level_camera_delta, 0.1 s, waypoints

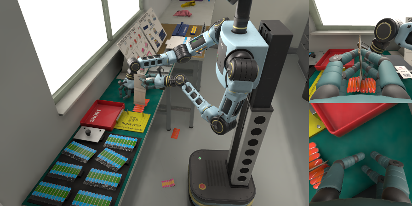R -202 855 1199, -27 95 -16, -72 -9 69, 12, tips 18 2 126, 19 30 131, -19 10 130, -19 -79 124. L -89 694 1123, -94 16 30, 31 0 95, 0, tips 19 5 129, 19 -6 130, -19 -3 130, -19 8 130. Base. Camera 1675, -2 60 80, 100 3 0

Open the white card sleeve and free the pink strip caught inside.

R500507500501502503499t500500500i500500500m500500501r500506503 L500500500499500499500t499477485i500540463m500536468r500460465 B500500500
